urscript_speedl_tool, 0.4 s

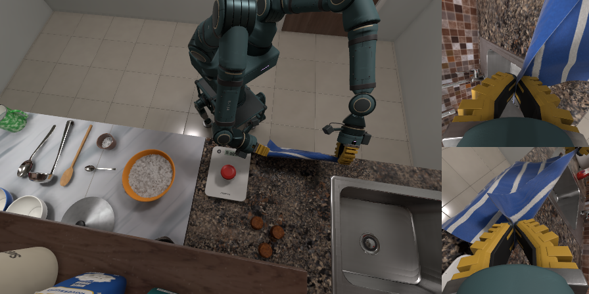R 141 738 248, 81 57 -15, 40 -72 -57, 0. L 408 691 194, -13 63 -77, 12 78 62, 0. Camera 840, -3 94 34, 100 3 0

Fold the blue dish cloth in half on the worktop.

speedl(in_tool([-0.089, 0.066, -0.006, -0.05, -0.04, 0.00]), a=5) # right
rq_move(255) # right
speedl(in_tool([-0.001, -0.089, 0.083, 0.19, -0.15, -0.15]), a=5) # left
rq_move(255) # left
